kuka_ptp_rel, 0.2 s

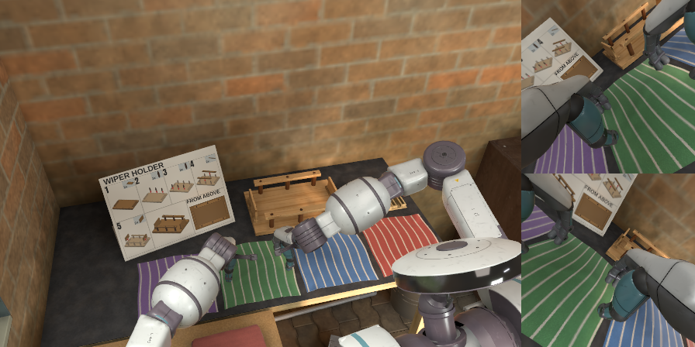R joints 141 15 -110 113 59 -76 105, 681 138 42, 1 0 -100, 100 1 1, 52, tips 21 22 153, 30 94 155, 6 94 155. L joints 137 74 -107 119 66 -51 39, 707 328 41, 1 0 -100, -96 26 -1, 52, tips 21 -22 153, 30 -94 155, 6 -95 154. Torso joints 292. Base. Camera -265 565 1261, 73 -26 -63, -35 -94 -1

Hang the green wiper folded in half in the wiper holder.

R: PTP_REL {A1 -0.67, A2 -0.18, A3 -0.23, A4 -0.03, A5 -0.76, A6 -0.07, A7 0.40}
R: GRIP(51.9)
L: PTP_REL {A1 -0.91, A2 -0.08, A3 -0.11, A4 -0.16, A5 -0.92, A6 0.69, A7 0.40}
L: GRIP(51.8)
